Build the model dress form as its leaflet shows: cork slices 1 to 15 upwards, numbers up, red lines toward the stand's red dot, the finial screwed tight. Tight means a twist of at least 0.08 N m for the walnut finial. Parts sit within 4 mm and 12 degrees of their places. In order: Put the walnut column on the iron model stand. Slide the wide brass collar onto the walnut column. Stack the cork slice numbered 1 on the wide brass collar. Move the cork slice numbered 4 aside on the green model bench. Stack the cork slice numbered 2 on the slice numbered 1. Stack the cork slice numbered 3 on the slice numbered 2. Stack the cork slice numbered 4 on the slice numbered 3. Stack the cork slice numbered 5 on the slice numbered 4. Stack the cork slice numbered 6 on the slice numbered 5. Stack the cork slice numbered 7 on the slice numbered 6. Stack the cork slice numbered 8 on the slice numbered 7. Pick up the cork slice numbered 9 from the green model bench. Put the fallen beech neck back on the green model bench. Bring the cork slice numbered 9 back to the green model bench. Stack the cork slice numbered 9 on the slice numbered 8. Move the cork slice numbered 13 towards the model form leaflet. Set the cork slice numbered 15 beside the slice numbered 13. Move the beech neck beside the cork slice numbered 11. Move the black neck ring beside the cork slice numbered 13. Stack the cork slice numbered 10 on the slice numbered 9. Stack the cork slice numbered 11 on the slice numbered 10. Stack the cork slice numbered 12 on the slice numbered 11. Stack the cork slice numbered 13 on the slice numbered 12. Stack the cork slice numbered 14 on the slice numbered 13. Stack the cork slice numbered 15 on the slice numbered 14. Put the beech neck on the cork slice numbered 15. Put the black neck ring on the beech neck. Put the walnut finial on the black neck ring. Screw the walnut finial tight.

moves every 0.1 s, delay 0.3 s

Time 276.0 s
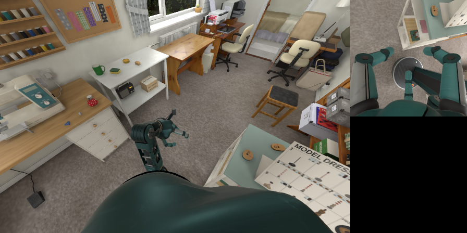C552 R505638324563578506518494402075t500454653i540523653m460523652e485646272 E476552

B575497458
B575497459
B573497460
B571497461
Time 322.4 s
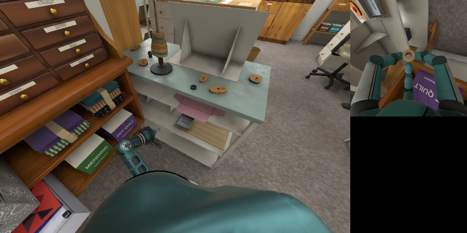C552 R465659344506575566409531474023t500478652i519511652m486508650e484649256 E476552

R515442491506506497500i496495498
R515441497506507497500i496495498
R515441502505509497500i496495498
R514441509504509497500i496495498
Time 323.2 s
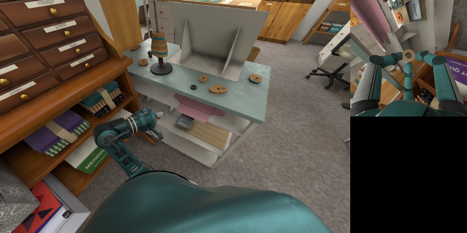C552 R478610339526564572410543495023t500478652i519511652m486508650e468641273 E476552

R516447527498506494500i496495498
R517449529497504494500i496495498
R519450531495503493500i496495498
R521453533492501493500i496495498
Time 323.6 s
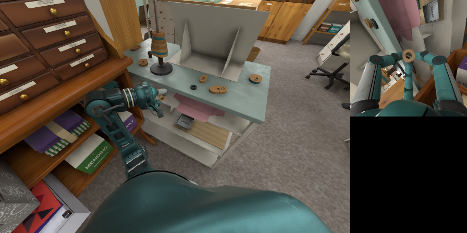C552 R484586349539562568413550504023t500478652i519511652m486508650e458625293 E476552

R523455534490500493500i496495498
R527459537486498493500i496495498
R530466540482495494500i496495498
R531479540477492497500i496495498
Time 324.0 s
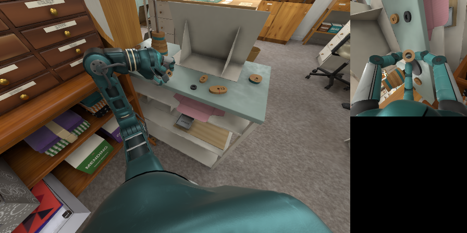C552 R493565362548565560419558502023t500478652i519511652m486508650e459605310 E476552

R531494537473491499500i496495498
R528510529472490502500i496495498
R523523521472489505500i496495498
R517533513472489508500i496495498
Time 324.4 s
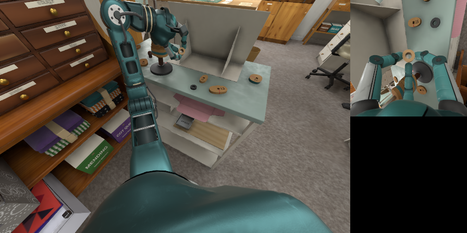C552 R506553378549577541424561478023t500478652i519511652m486508650e470583324 E476552

R512539506473490510500i496495498
R507538500477492510500i496495498
R504533497483493508500i496495498
R501523497489496505500i496495498
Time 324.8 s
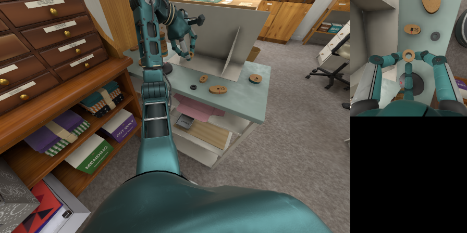C552 R516566385536593507426534442023t500478652i519511652m486508650e486569329 E476552

R500515497494498503500i496495498
R499507499498499502500i496495498
R500503500i496495498
Ri496495498
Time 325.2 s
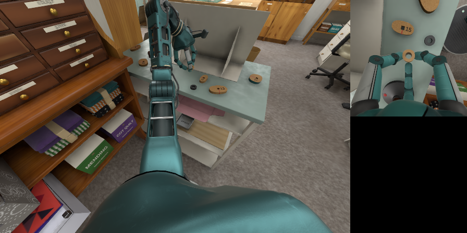C552 R516576384529595492428516433023t500478652i519511652m486508650e490570329 E476552

Ri496495498
Ri496494498
Ri496494498
Ri496494498
Ri496494498
R500501499i496494498
R500506499i496494498
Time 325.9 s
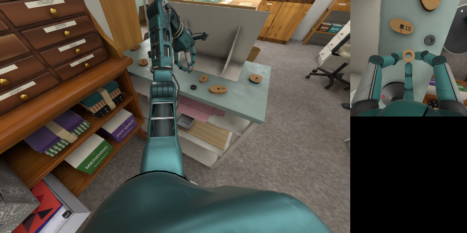C552 R516578383528596491428515432023t500478652i519511652m486508650e490571329 E476552

R499513499i496494498
R499517500i496494497
R500518500i496494497
R500514500i496494498
R500511500i497495498
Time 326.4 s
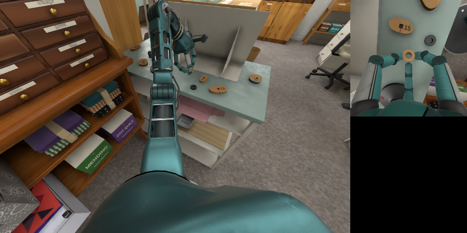C552 R516580383528596491428515432023t500478652i519511653m486508650e490573329 E476552

R500507500i497495498
R500504500i496494498
R500502500i496494498
Ri497495498
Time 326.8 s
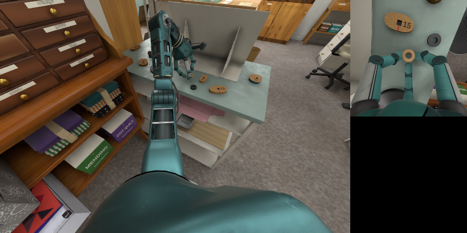C552 R516587383528596491428515432023t500478652i519511652m486508650e490579328 E476552

Rt500502499i499498499
Rt500499500i501500500
Ri501501500m499501500
Rt500498500i502501500m498501500
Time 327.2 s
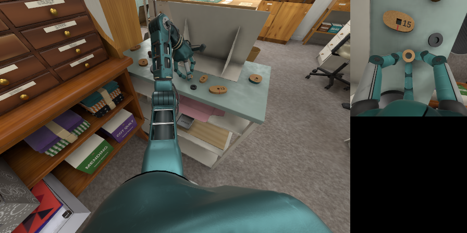C552 R516588383528596491428515432023t500478652i519511652m486508650e490580328 E476552

Rm498501500
Rt500498500m498501500
R500499500t500494500i505503500m492504501
R500498500t500494500i505503500m491505502
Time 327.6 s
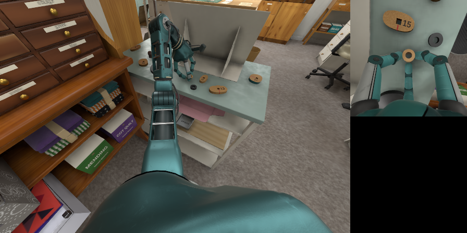C552 R516588383528596491428515432026t500477652i521512652m485508650e490580328 E476552

R500496500m492505502
R499494500m493504502
R498491501
R498488501m498501501
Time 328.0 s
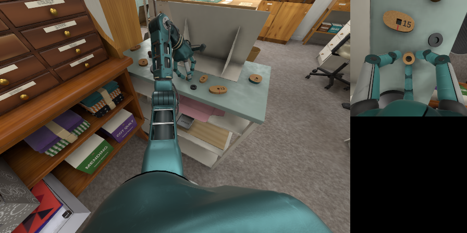C552 R516587383528596491428515432039t500470652i525515652m478512651e490579328 E476552

R498486501
R497483501
R497483500
R497484500
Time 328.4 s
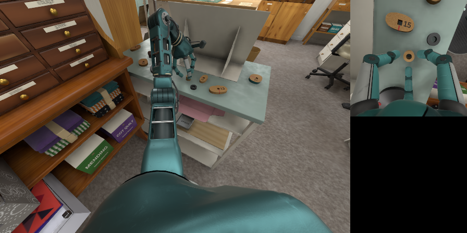C552 R516584383528596491428515432044t500470652i526515652m473516652e490576328 E476552

R498488501
R498492501
hold
hold
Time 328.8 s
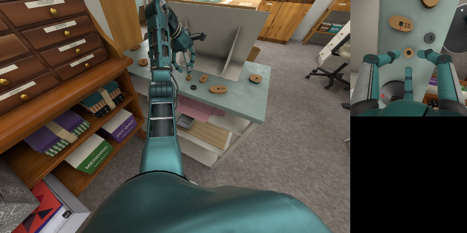C552 R515577384528596491428515432044t500470652i526515652m473516653e489570329 E476552

hold
R502489502505500504500t500495500i505503500m496502500
R503475504512499508500t500489500i510506500m491505500
R505458505519498513500t500485500i513508500m487508500
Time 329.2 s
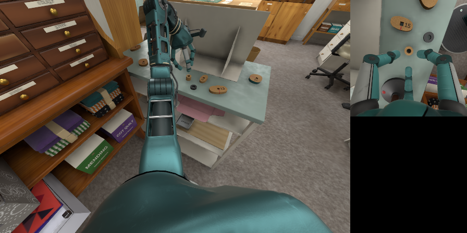C552 R514575384528596491428515432044t500470652i526515652m473516653e489568329 E476552

R506446505524498516500t500483500i515509500m485509500
R504439503527496516500t500483500i515509500m484509500
R501438500527494514500t500483500i516509500m484509500
R497439497527492513500t500483500i516509500m484509500
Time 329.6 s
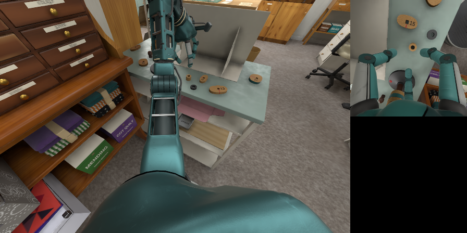C552 R515565386517598507427517434064t500459652i535520653m465520653e493563329 E476552

R493440494528491512500t500483500i516509499m484509499
R488445491528489511500t500485500i516509499m485509499
R481452489527486510500t500486500i514508499m486508499
R474463488526483509500t500491500i509505500
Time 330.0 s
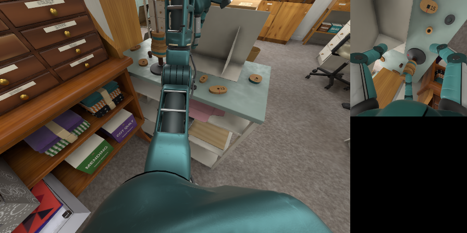C552 R515539388494589545428528437109t500437653i554531653m446531653e503555328 E476552

R468474488524481510500t500494500
R461488486522479511500
R455500483520477512500t500499500
R452513480516475513500
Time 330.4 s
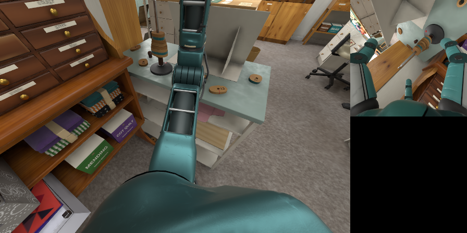C552 R506517384471562573435543438148t500418653i573542652m427542652e511555327 E476552

R451522477512474514500
R454530474509475516500
R458534471505475517500
R463538467502476517500
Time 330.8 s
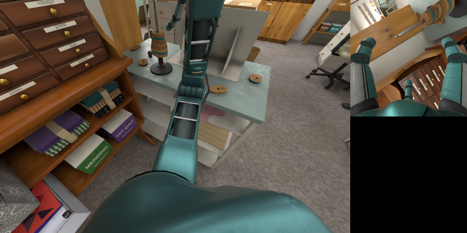C552 R487515376439532572448553433148t500415653i573542652m427542652e514571327 E476552

R467539464500477518500
R471541462497478519500
R476542460494479520500
R483542459492480520500
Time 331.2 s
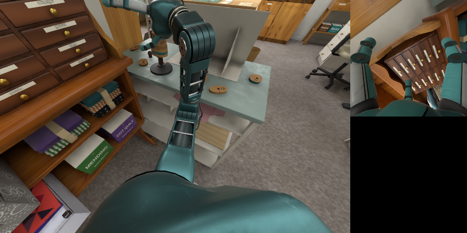C552 R468527363413509548462549422148t500415653i573542652m427542652e512597321 E476552

R488541460490482520500
R494540464488485520500
R499541468486487520500
R505543473483491518500
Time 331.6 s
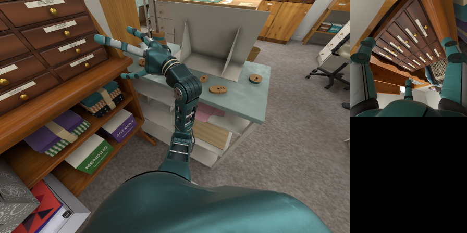C552 R458544344403484520475534409148t500415653i573542652m427542652e507624305 E476552

R509546478481494515500
R513552487480497511500
R516558495479500507500
R517560501480502502500
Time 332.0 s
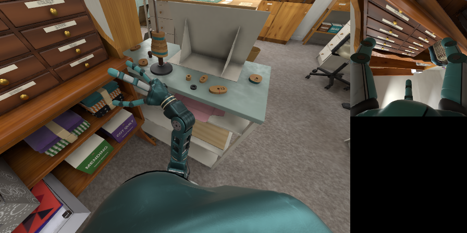C552 R457560330409459509486509401148t500415653i573542652m427542652e502644277 E476552

R517559504482502497500
R518559506484502493500
R519558506485501491500
R522557504486500490500
